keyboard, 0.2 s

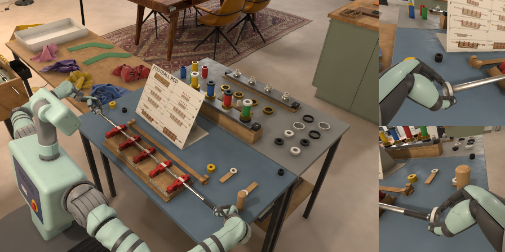R 118 1040 738, -61 61 50, 72 17 68, 16, tips 13 18 105, 13 56 105, 6 37 52. L -505 1046 1393, 46 61 -64, -72 -17 -68, 15, tips 14 -19 104, 13 -56 105, 5 -38 53. Base. Camera 1089, 0 64 77, 100 0 0

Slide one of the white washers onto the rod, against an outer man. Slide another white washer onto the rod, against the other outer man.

R> a1 f6 j1 x15 L> x15
